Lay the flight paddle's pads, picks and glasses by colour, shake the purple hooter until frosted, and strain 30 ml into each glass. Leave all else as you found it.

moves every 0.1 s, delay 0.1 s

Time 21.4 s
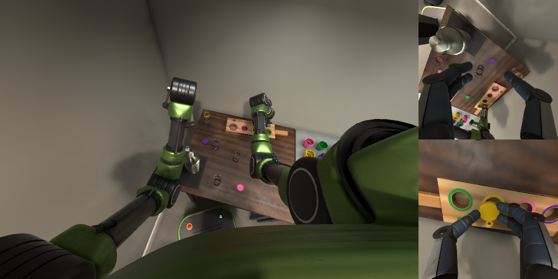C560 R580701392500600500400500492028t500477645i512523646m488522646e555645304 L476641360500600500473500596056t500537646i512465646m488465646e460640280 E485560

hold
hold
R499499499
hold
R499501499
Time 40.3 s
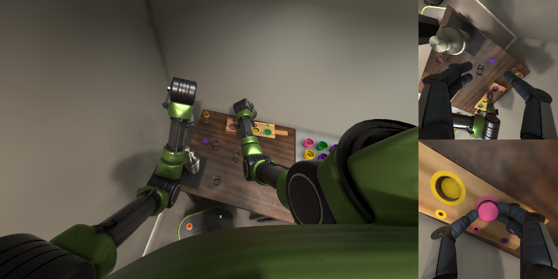C560 R559710397500600500410500457033t500474645i512524646m488523646e548646303 L476640360500600500473500596056t500537646i512465646m488465646e460640280 E485560

hold
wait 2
R498492498t500494500i500506500m500507500
R494483497i500507500
R485470494t500496500m500506500
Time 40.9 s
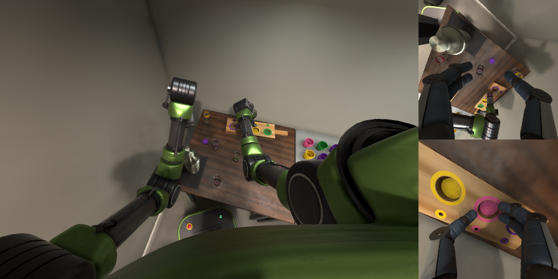C560 R559709397500600500410500457039t500470645i512527647m488527647e548646303 L476641360500600500473500596056t500537646i512465646m488465646e460640280 E485560

R476460491
R468452488
R463448486t500499500m500501500
R461447486
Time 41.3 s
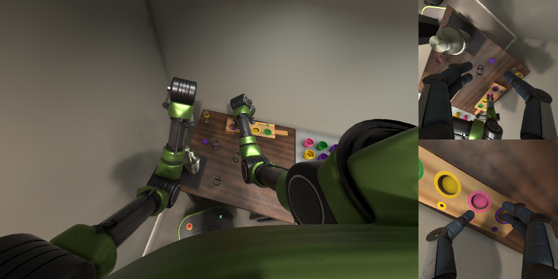C560 R552698394500600500410500457049t500467645i512533647m488532647e546647301 L476640360500600500473500596056t500537646i512465646m488465646e460640280 E485560

R460447486
R459450486
R460455486
R465469487
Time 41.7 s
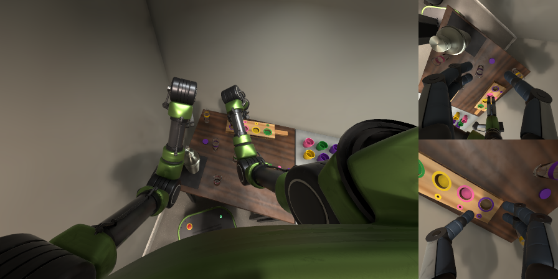C560 R540681390500600501410500457050t500466645i512533647m488533647e542647300 L476641360500600500473500596056t500537646i512465646m488465646e460640280 E485560

R473482489
R484493493
hold
hold
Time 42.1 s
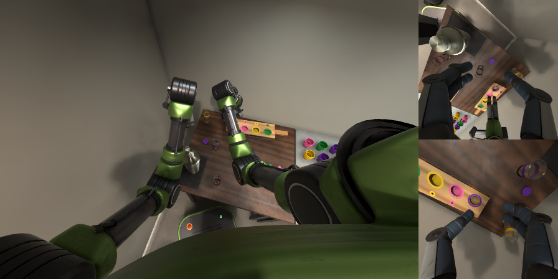C559 R530673387500600500410500457050t500466645i512533647m488533647e539646301 L476640360500600500473500596056t500537646i512465646m488465646e461640280 E485560

R499499499
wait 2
R498499499 L498499498 B500500499
R495499499 L495499497500499500500 B501500497
R490499499500499500500 L491499495500498500500 B501499493
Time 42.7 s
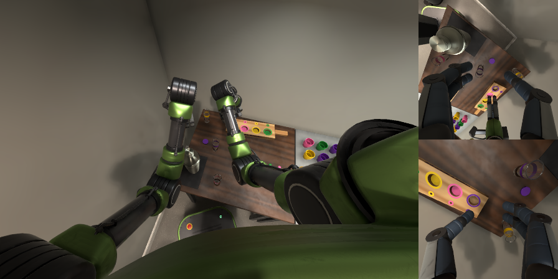C560 R529673387500600500410500457050t500466645i512533647m488533647e538646301 L476640360500600500473500596056t500537646i512465646m488465646e460640280 E485560

R485499499500497500500 L487500494500497500500 B502499489
R480500498500496500500 L483500492500497500500 B503498486
R476500497500496500500 L480499490500496500500 B503498483
R472500497500495500500 L477499488500495500500 B503498481
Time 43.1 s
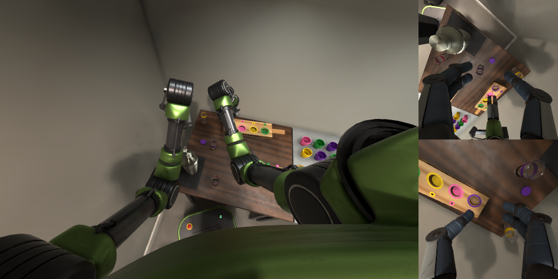C559 R525673387500600500411500455050t500466645i512533647m488533647e537645302 L472641359500600500470500595056t500537646i512465646m488465646e459641279 E485560

R470499497500495500500 L475499487500495500500 B504498480
R467498496500494500500 L473499485500495500500 B504497479
R466499496500494500500 L472499485500494500500 B504497478
R467499495500494500500 L473500485500494500500 B504498478
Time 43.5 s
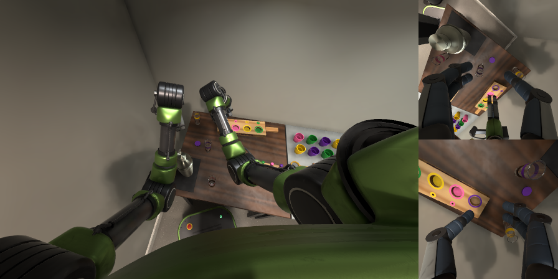C559 R516673386500600500413500450050t500466645i512533647m488533647e533644302 L464640355500600501465500594056t500537646i512465646m488465646e456643277 E485560

R469499494500495500500 L475500485500494501500 B504498480
R471499494500495500500 L476499486500495501500 B503498482
R474499494500496500500 L479499487500496500500 B503498484
R478499495500496500500 L483499488500496500500 B502498486
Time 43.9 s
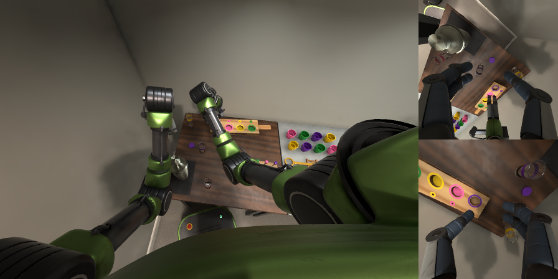C560 R505673384500600499417500445050t500466645i512533647m488533647e529643302 L456640350500600501459499591056t500537646i512465646m488465646e452645273 E485560

R483499496 L487499490 B502499490
R488499497500498501500 L491500493 B501499494
L494500495500499500500
R497499498
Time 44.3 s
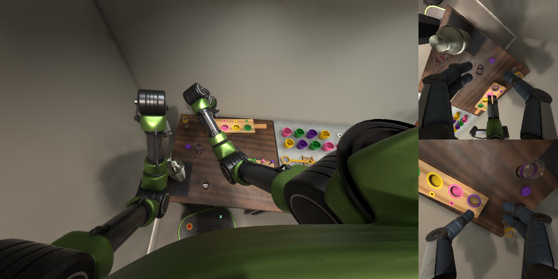C560 R499673383500600499419500442050t500466645i512533647m488533647e526643302 L451640347500600501456499590056t500537646i512465646m488465646e450646271 E485560

hold
hold
hold
hold
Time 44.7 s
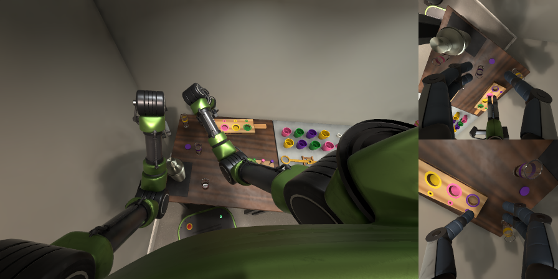C559 R498673383500600499419499441050t500466645i512533647m488533647e527643302 L450641347500600501455500589056t500537646i512465646m488465646e450647271 E485560

R495500496t500501500i500499500m500499500 L492499498500498500500
R489503492500501500500t500505499i500496499m500496499 L481499496500496500500
R477513485500503500500t500501500i500499500m500499500 L463499493500491500500
R468524480500505500500t500504500i500496500m500496500 L447500490500487500500
R461534476500506500500t500501500i500499500m500499500 L435500489500485500500
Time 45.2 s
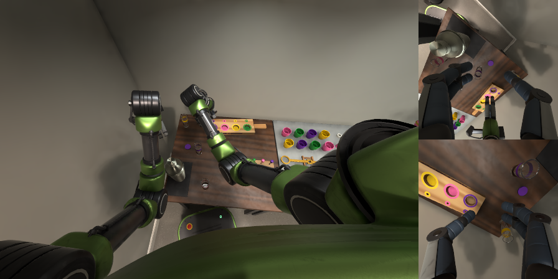C560 R495674381500600499418499442045t500468645i512531646m488531646e525643301 L445640346500600500452500588056t500537646i512465646m488465646e448647271 E485560

R458540474501507500500t500505500i500496500m500496500 L433500488500484500500
R457543474501508500500t500499500i500501500m500501500 L444499490500487500500
R458544474501508500500 L460499492500490501500
R461543476500507500500 L478499495
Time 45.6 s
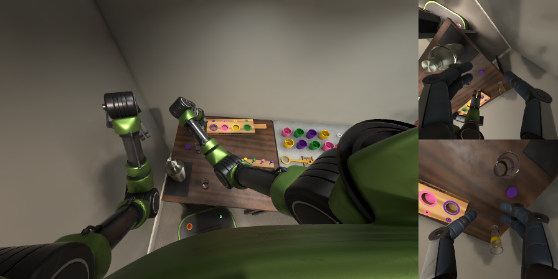C559 R484685374500600500415500448040t500471645i512529646m488529646e521643298 L427641343501600501439500579056t500537646i512465646m488465646e441647270 E485560

R465542477500506501500
R473534482500505501500
R481525487
R490514492
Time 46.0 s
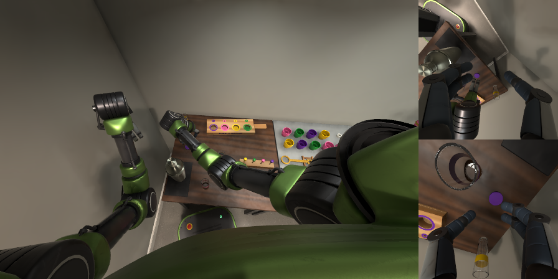C559 R470701366500600500410500455044t500469645i512530646m488530646e515641297 L419641342500600500434500575056t500537646i512465646m488465646e439647270 E485560

R496507496
hold
L501499499
hold
